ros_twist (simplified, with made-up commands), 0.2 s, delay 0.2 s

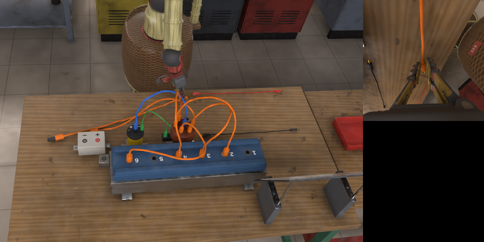R 406 47 877, -5 26 -96, -97 -22 -1, 15. Base. Camera 1589 -351 2262, -59 21 -78, 20 97 11

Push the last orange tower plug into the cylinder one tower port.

twist: {linear: {x: -0.108, y: 0.227, z: 0.066}, angular: {x: 0.00, y: 0.00, z: 0.00}}
gripper: {position: 0.000}
cmd_vel: {linear: {x: 0.000, y: 0.000}, angular: {z: 0.00}}
